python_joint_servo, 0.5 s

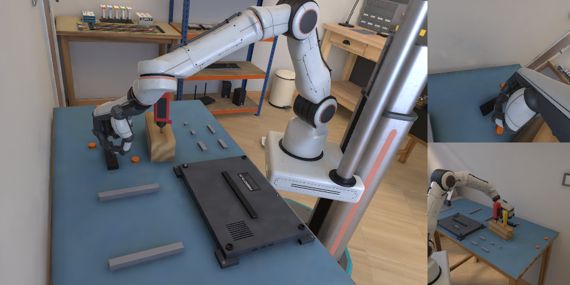R joints -37 29 86 -58 62 68, 664 324 835, 0 1 -100, 90 -43 0, 0, tips 25 55 155, 26 78 157, 9 62 92, -14 58 82, -31 58 74. Torso joints 356. Base. Camera 361 1015 1345, 3 -85 -52, -99 -11 13
arm.servo_j([-0.649, 0.503, 1.508, -1.015, 1.087, 1.185])
arm.gripper.move(0.000)
arm.move_thumb(0.025, 0.055, 0.155)
arm.move_index(0.026, 0.078, 0.157)
arm.move_middle(0.009, 0.062, 0.092)
arm.move_ring(-0.014, 0.058, 0.082)
arm.move_little(-0.031, 0.058, 0.074)
torso.move(0.356)
base.move(0.000, 0.000, 0.000)

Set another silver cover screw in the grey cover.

arm.servo_j([-0.829, 0.406, 1.601, -1.052, 1.189, 1.249])
arm.move_thumb(0.026, 0.062, 0.151)
arm.move_index(0.027, 0.070, 0.153)
arm.move_middle(0.009, 0.063, 0.090)
arm.move_ring(-0.015, 0.060, 0.080)
arm.move_little(-0.031, 0.059, 0.072)
